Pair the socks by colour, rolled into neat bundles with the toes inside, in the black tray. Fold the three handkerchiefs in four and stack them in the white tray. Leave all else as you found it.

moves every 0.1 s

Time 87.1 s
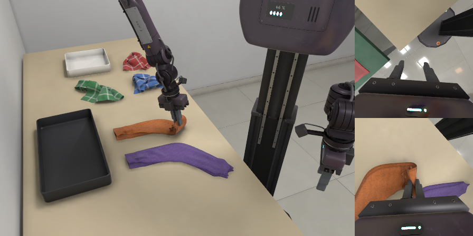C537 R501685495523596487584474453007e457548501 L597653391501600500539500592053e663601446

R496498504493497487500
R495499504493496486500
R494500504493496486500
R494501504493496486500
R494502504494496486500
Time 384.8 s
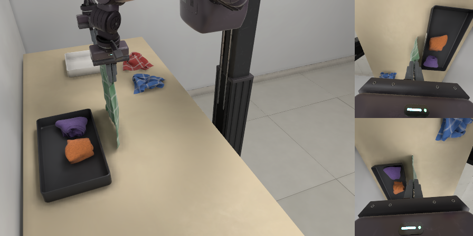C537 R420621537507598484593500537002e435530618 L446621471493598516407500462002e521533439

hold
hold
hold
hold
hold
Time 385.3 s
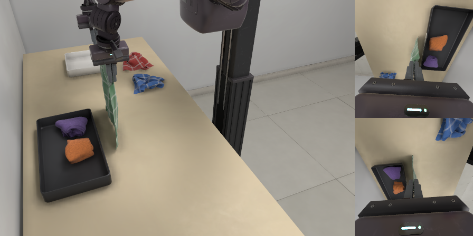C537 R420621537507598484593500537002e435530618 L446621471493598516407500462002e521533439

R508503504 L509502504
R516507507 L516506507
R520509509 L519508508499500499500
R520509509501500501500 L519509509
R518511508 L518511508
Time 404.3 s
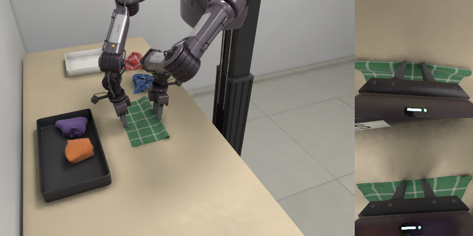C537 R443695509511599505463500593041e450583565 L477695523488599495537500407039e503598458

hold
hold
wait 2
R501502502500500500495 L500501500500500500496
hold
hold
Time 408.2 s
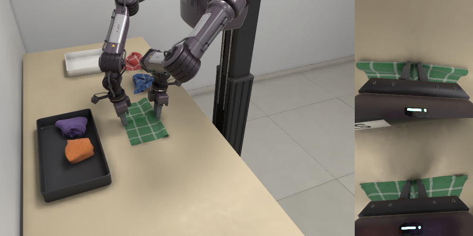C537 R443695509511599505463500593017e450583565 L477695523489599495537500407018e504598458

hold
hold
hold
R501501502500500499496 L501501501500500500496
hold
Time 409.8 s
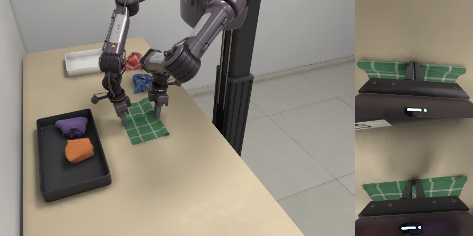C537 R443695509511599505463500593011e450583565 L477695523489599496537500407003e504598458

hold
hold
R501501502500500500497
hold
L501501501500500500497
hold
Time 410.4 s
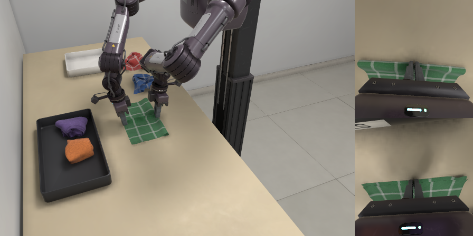C537 R443695509511599505462500593004e450583565 L477695523489599496537500407004e504598458

R501501502500500500497
L501501500500500500504
hold
L500501501500500500504
hold
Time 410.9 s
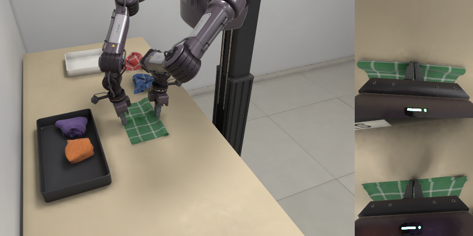C537 R443695509511599505462500593002e450583565 L477695523488599496537500407002e504598458

R501501502500500500504
hold
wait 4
R501493502 L501492501
R501484502 L501484501
R500480502 L500480500
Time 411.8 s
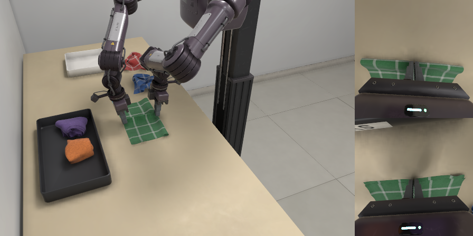C537 R443692509511599505462500593003e448581566 L477692523489599496537501407003e504598457

R501479502 L500479501
R501479502 L501479501
R501480501 L501480502
R500480501 L501481502e504505501
R501481501 L500482501e515519503
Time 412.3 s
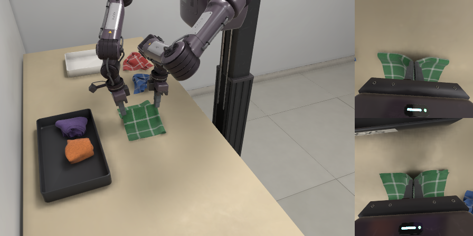C537 R443682509511599505462500593003e444574569 L477682523488599496537501407003e504596456

R501488501 L501489500e514517503
Le506507502
hold
hold
hold
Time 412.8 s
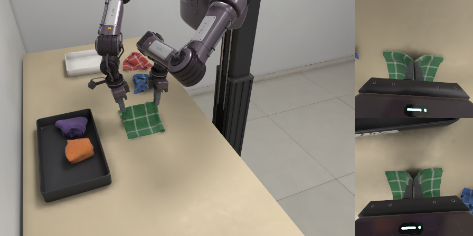C537 R443678509511599505462500593003e443573570 L477678522489599496537500407003e508601457

hold
R497492502499503500500 L499492498500503500500e494490497
R493484503500506500500 L496484495500506500500e491482494
R491482503500507500500 L494482494500507500500e491478492
R492483503500507500500 L495483494500507500500e491477493
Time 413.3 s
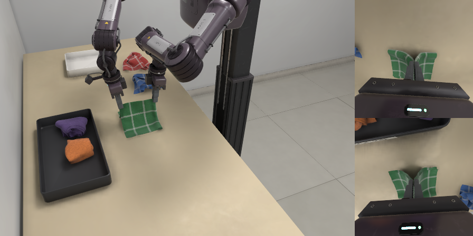C537 R441673509511599504469500595003e441570572 L475673520488599497531500405003e505594454

R492483502500507500500 L495483494500507500500e491475492
R492484502500507500500 L494484493500507500500e493475492
R492484502500508500500 L494485493500507500500e494474492
R492484502500508500500 L494485493500507500500e495475494
R491485503500507500500 L493484493500508500500e496474494
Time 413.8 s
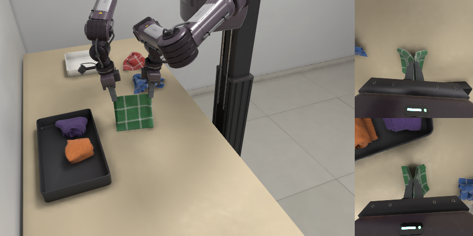C537 R436664510512599502483500599003e438566576 L472664516488599498517500402003e501581450

R490485504500508500500 L491484493500508500500e497474494
R489484505499511500500 L489484493498510500500e494474497
R488484506497513500500 L487485493497513500500e493474499
R486484508497514500500 L485484493497515500500e494473500
R484484509497515500500e493492517 L483484492497515500500e495472501
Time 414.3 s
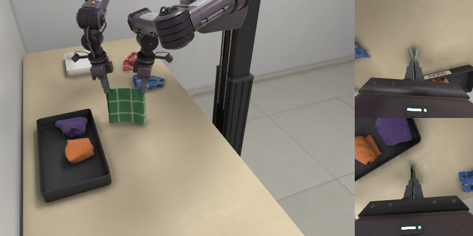C537 R429656512512599497505503600003e435563583 L465656511487599498495497400003e498566448

R484484510497515500500e494488517 L482484491497515500500e494472501
R485485512497514501500e494489519 L481485491497514501500e496475504
R486487513497514501500e494495521 L481487492497514501500e498481502
R487489514497515500500 L482488493497515501500e498487503
R487490515497514501500 L482490494497514501500
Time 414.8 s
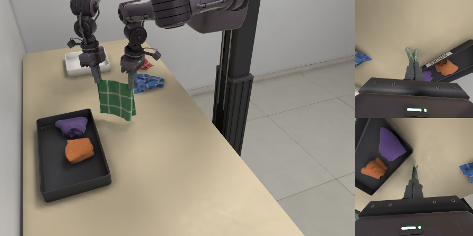C537 R420649517509599489530508595003e431559595 L455649506486599496470492405003e497553449

R488491515497514502500 L481491495497513502500
R488491515497514502500 L481491498497513503500
R489492516497513502500 L481492500497514503500
R489492517497513503500 L479492502497514503500
R488492518497514503500 L478492503496513502500
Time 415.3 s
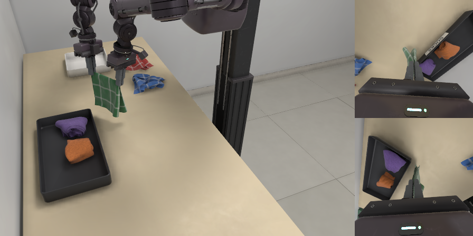C537 R413645525502598481553515583003e430559610 L444645505481598495447486417003e495550451

R488493518497514502500 L478493505496513502500
R488494519497513502500 L478494507497514503500
R489495519497513503500 L478495508497514503500
R490496520498513503500 L477495510497513503500
R490496521498514502500 L477496511497513503500
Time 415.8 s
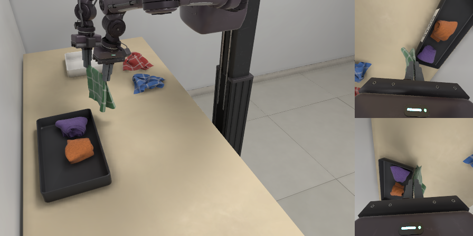C537 R405641537490597477573523564003e431559623 L429641509475597495426477436003e489548458

R491497520497513502500 L478497511497512502500
R495499513498507501500 L487498507499508502500
L497499502500503501500
hold
R502499498500501501500 L502499498
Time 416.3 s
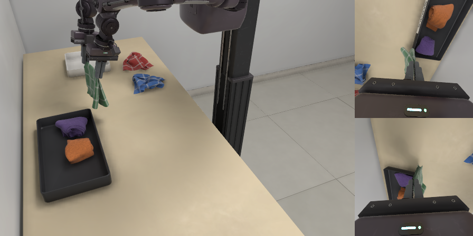C537 R402641543486596475580525554003e432560629 L423641512472596496420474446003e486548461

hold
R501499501500500500500
hold
hold
hold
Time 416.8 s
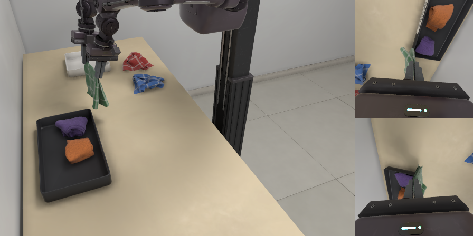C537 R402641543486596475580526554003e432560630 L423641512472596496420474446003e486548461

R502499499
R502499498 L502500499
R503499497 L503500498
hold
hold
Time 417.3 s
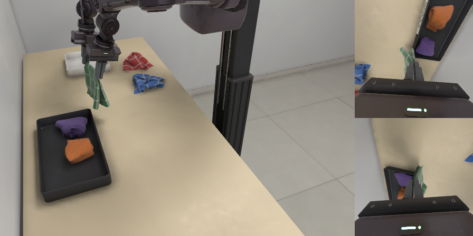C537 R403641542486596475580526554003e432560629 L423641511472596496420474446003e487548461

hold
hold
hold
hold
hold
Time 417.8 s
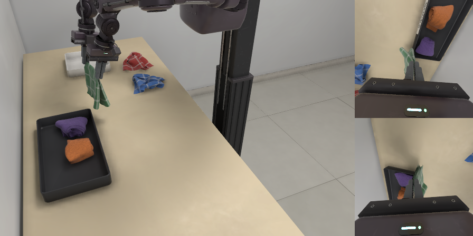C537 R403641542486596475580526554003e432560629 L423641511472596496420474446003e487548461

hold
hold
hold
hold
hold
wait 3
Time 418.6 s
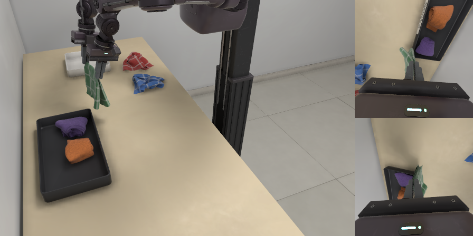C537 R403641542486596475580526554003e432560629 L423641511472596496420474446003e487548461

B500498499
B500492497
B501483495
B501473492
B501465489
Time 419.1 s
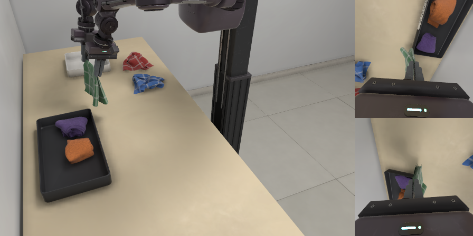C537 R400641549485596476581526553003e430560637 L420641518472596497419474447003e482548468

B501458487
B501452485
B501447483
B501444482
B501443482
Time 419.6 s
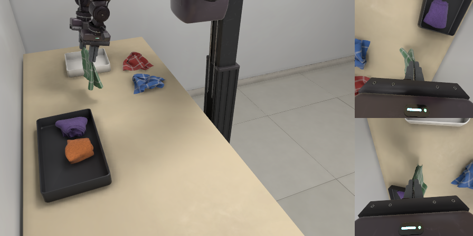C537 R389641584484596477584526547003e425560669 L407641552472596498416474452003e466548497

B501442482
B501443482
B502445483
B502449484
B501454485
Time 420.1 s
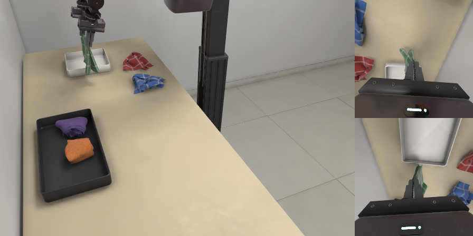C537 R380641620482596477587526542003e420560705 L396641587472596500413474458003e450548531

B500460487
B501467490
B501475493
B501484495
hold
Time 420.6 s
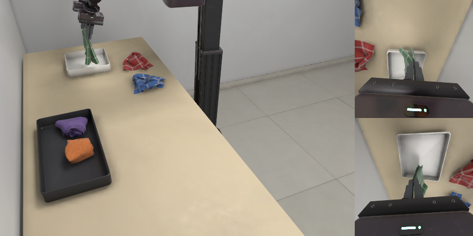C537 R375641645481596478589526538003e419560725 L389641611472596501411474461003e443548549

hold
hold
hold
hold
hold
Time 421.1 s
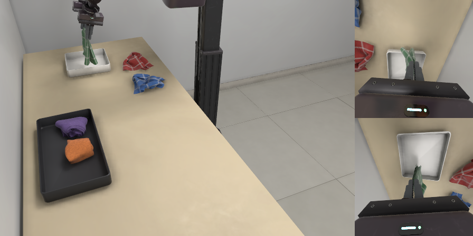C537 R375641644481596479589526539003e419560725 L390641610472596501411474461003e443548550

hold
hold
hold
hold
hold
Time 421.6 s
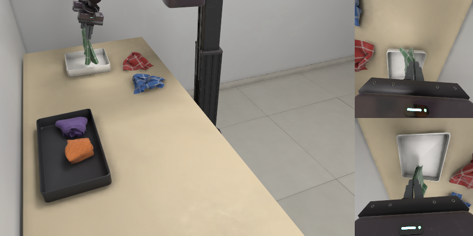C537 R375641644481596478589526538003e419560725 L389641611472596501411474461003e443548550

hold
hold
hold
hold
hold
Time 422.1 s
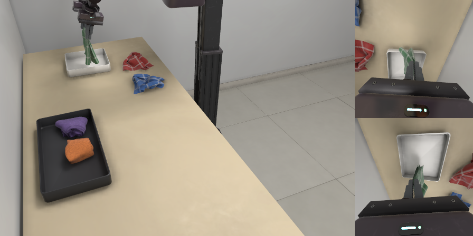C537 R375641644481596478589526538003e419560725 L389641611472596501411474461003e443548550

hold
hold
hold
hold
hold
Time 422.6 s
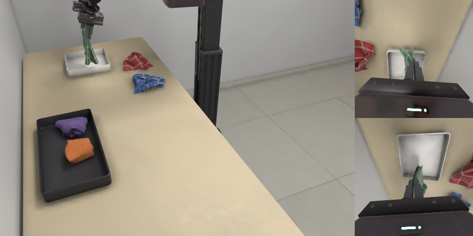C537 R375641644481596478589526538003e419560725 L389641611472596501411474461003e443548550

hold
R483499509499501502500 L481499508499501502500
R464499518498502505500 L461499516498502505500
R458500521498503505500 L455500519498503506500
R461501518498503506500 L457501517498503506500
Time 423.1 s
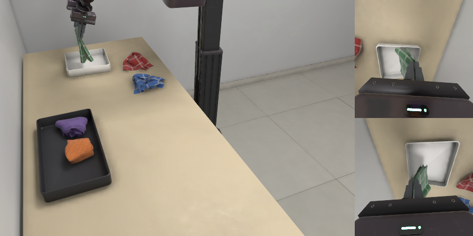C537 R362641650476594477588531536003e420561727 L376641616467594500412469464003e439550559

R465500512498502506500 L461500511498502506500
R468500508498502506500 L465499506498502506500e493505528
R471500502498503506500 L468500501498503506500e496504522
R472502498499503506500 L470501497498503506500e496508519
R472505494498502506500 L471506493498502506500e497510517
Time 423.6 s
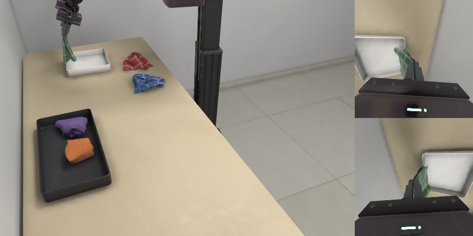C537 R345642654466591475586540531003e419562724 L357642620458591498414460469003e435552572

R472509490498501507500 L472510490498500507500e498514514
R476512491498500507500 L477512491498500507500
R484514493498500506500 L484514493498500507500
R493514496498500504500 L492514496
R500513499 L500514498
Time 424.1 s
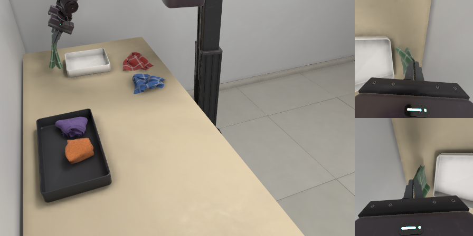C537 R332649650456585472581551528003e417568718 L343649616448585495419449472003e434559577

R503512500500500501500 L504512499
R504511500 L504510500
R505509500 L506509500
R508507501 L508507501
R512505503500500499500e500500501 L511505502
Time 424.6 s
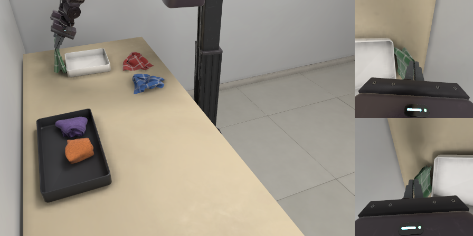C537 R333655651456585472581551528003e418571719 L345655616448585495419449472003e435563577

R514504504 L515504504500500499500
R515503504 L517504504
R517505505501500499500 L517505504501500499500
R517505505 L517506504
R518506505 L518507505500500499500
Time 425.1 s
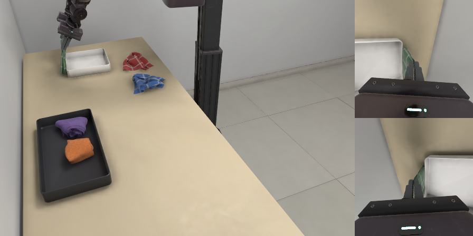C537 R341659654457586472582550529003e420571724 L353659619449586496418450471003e435563574

R519506506500500499500 L520507505e500501500
R520507506 L520506506
R520507506 L519506506500500499500
R519506505 L519507505
R517506504501500499500 L517507504501500499500
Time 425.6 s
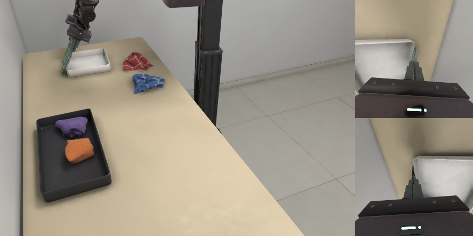C537 R351663657458586472582549529003e424572731 L363663623450587495418451471003e435564573

R515507504 L516507503
R514507504 L515507503
R514506504500500499500 L514507504500500499500
R513506504 L513506504e500503503
R512506503 L511505503e500503503
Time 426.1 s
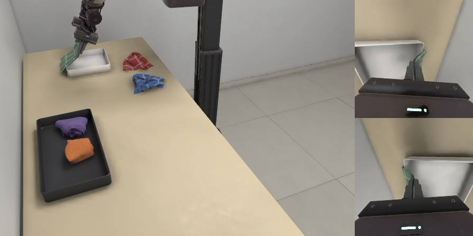C537 R359667660460588473583547529003e426573735 L371667625452588496417453471003e435566572

L507504501e500503502
R503501500 L504501500e500502501
Le499499502
Re497499497 L501499499
hold
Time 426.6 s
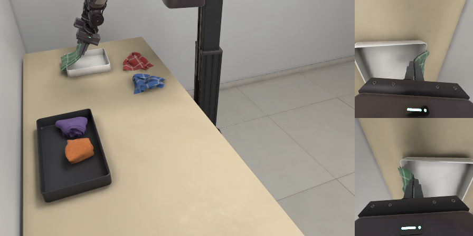C537 R360669660460588473583547529003e427573735 L372668626452588496417453471003e435566573

hold
hold
hold
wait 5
R505504500 L504505500
R508510501501500499500 L508510501
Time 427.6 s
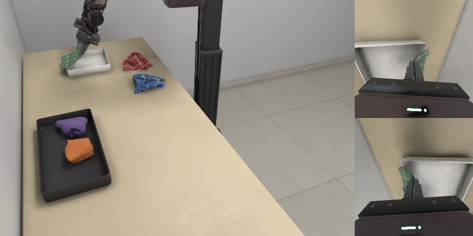C537 R361669660460588473583547529003e427573735 L372669626452588496417453471003e435566573

R508513502 L509513502501500499500
R508512502 L508512502
R509512502 L508512502
R509512502500500499500 L509512502500501499500
R508512502 L509512502
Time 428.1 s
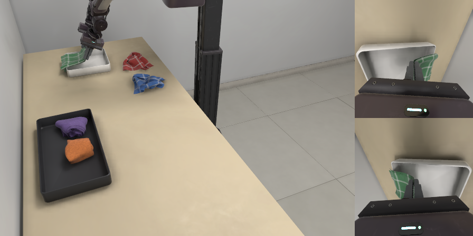C537 R364676662461588474584546530003e427576735 L376676627453588497416454470003e436571574

R508512502 L508513502
R508512502 L508513501
R508512502500501499500 L508512501501500499500
R508512502 L509512502
R509512502501500499500 L509511502
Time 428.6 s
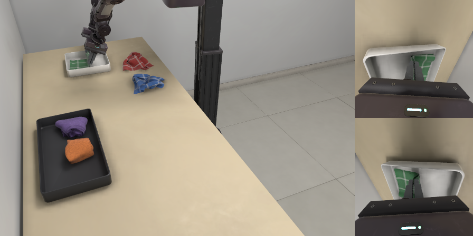C537 R369684663463589474585544529003e428579735 L380684629455589497415456471003e437576575

R510512503 L510511503500500499500
R510511503501500499500 L510511503501500498500
R511510503501500498500 L511511503501500498500e501506506
R511508502501500498500 L511509502501500498500
R512507503501500498500 L511507502501500498500
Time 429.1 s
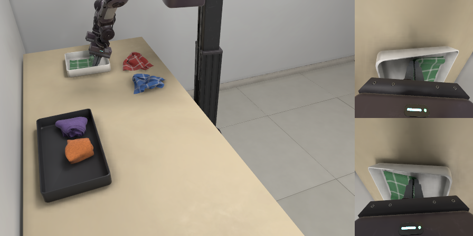C537 R374690665465591475586541530003e429582735 L386690631457590498414459470003e437579577

R512505503500500498500 L512505503501500498500
R512503503500500497500 L513503503500500498500
R511502503501500498500e499499499 L512502503500500498500
R507501502501500499500e498498498
hold
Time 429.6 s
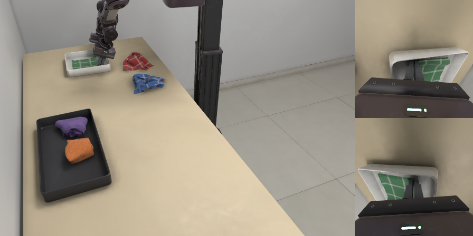C537 R379692667469592476587538531003e430582736 L391692632460592499413462470003e438581577

L501499499
hold
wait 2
R501499500500500500510 L501499499500500500510
R501499499500500500505 L501499499500500500506
R501499499
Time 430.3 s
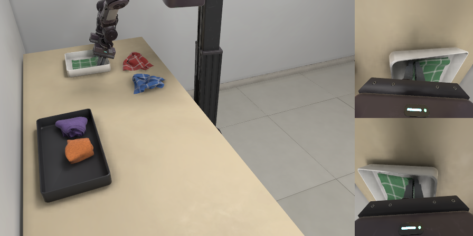C537 R379692667469592476588537531003e430581736 L391692632461592499413462470006e438580577

hold
R501498500500500500507
L502498499
R502497499500500500508 L502497500501500499508
R502496499501500499500 L502496500
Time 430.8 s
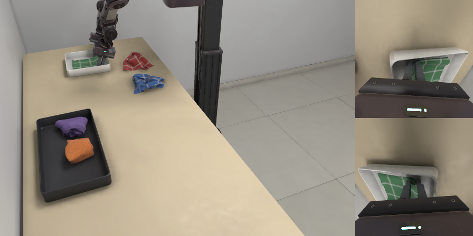C537 R379692667469592476588537531015e430581736 L391692632461592500412463469007e438580577

R502495500501500498500 L503495500501500498509
R503494500501500498500 L504495500501500498500
R505493500501500497500 L504494500501500497500
R506492501502500495500 L506492501502500495500
R506491501502500494500 L506490501502500494500
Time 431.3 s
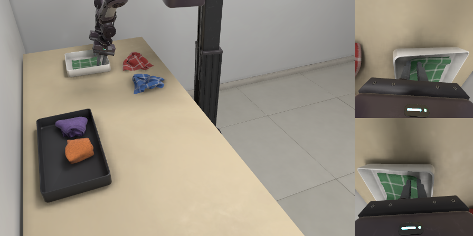C537 R381688667476595479590530532015e429579736 L393688633468595502410470469016e437578575

R506490501502500494500 L506489501502500494500
R506488501503500494500 L506488501502500494500
R505486501503500493500 L505487500502500493500
R504484500502500493500 L503485500502500493500
R502482500502500494500 L503483500502500494500
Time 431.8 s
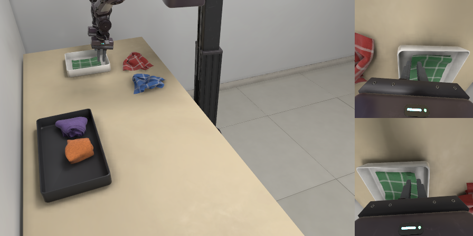C537 R383681668488598483593517532015e427576735 L395681634480598506407483468016e437575572

R502481500502500494503 L503481500502500495500e498489498
R502481500502500495500 L502481500502500495500e498489499
R502481500502500496504 L502481499502500496503e498490499
R502480499502500497500 L502480499501500497500
R501479498501500497500 L501479499501500497504
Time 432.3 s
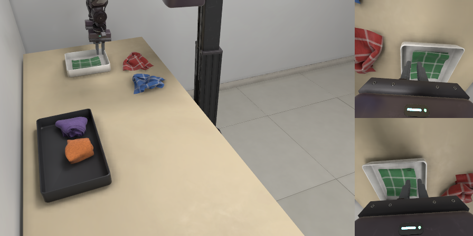C537 R383671668496599486594509533019e425571734 L395671634487599509406491467019e436568570

R501480499501500496500 L501479499502500496500
R501484499501500497500 L501484499501500497500
R501492499
hold
hold
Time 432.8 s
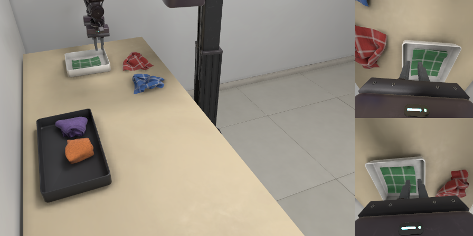C537 R383666668499599487594505533019e424569733 L395666634491599510406494467020e436566569

L502499499
hold
hold
hold
B500504505
B500517518
